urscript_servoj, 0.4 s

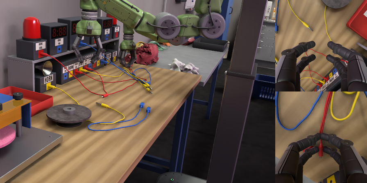R joints 5 9 30 65 132 136 76, 528 -228 14, -6 5 -100, 66 75 0, 0, tips 19 -6 144, 18 5 144, -18 10 145, -18 -13 145. L joints 29 -18 90 44 112 158 -68, 437 399 180, 1 0 -100, 87 50 0, 27, tips 19 22 147, 18 -21 146, -18 -21 146, -18 21 146. Torso joints 758. Base. Camera -148 1423 461, 32 -89 -32, -93 -37 9
servoj([0.0950, 0.1547, 0.5222, 1.1273, 2.2958, 2.3782, 1.3193]) # right
rq_move(255) # right
set_thumb([0.019, -0.006, 0.144]) # right
set_index([0.018, 0.005, 0.144]) # right
set_middle([-0.018, 0.010, 0.145]) # right
set_ring([-0.018, -0.013, 0.145]) # right
servoj([0.5147, -0.3150, 1.5764, 0.7749, 1.9486, 2.7529, -1.1881]) # left
rq_move(200) # left
set_thumb([0.019, 0.022, 0.147]) # left
set_index([0.018, -0.021, 0.146]) # left
set_middle([-0.018, -0.021, 0.146]) # left
set_ring([-0.018, 0.021, 0.146]) # left
set_torso([0.758])
set_base([0.000, 0.000, 0.0000])

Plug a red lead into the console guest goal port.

servoj([0.0886, 0.1434, 0.5592, 1.1191, 2.2573, 2.4381, 1.2800]) # right
set_thumb([0.019, 0.002, 0.141]) # right
set_index([0.018, -0.006, 0.138]) # right
set_middle([-0.018, -0.004, 0.139]) # right
set_ring([-0.018, 0.003, 0.139]) # right
servoj([0.5151, -0.3157, 1.5792, 0.7732, 1.9476, 2.7542, -1.1895]) # left
set_thumb([0.019, 0.022, 0.146]) # left
set_index([0.018, -0.022, 0.147]) # left
set_base([0.000, 0.000, 0.0002])
